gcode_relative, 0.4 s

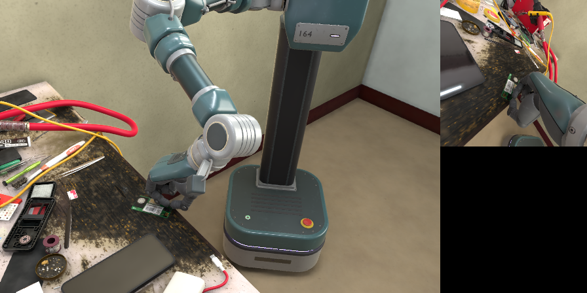R 584 -291 -2, -2 -3 -100, -25 -97 3, 0, tips 18 36 106, 19 53 108, 7 44 64, -11 42 58, -22 41 53. Camera 1067 -168 523, -79 -5 -61, -10 99 4

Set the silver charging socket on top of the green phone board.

G91 G1 X0.0 Y0.0 Z0.0 A0.0 B0.0 C0.0 S5.6
M100 (thumb) -0.1 -2.9 -0.1
M100 (index) -1.0 6.5 -0.1
M100 (middle) 0.0 -0.1 6.0
M100 (ring) 0.2 -0.3 3.1
M100 (little) -0.6 0.8 2.3
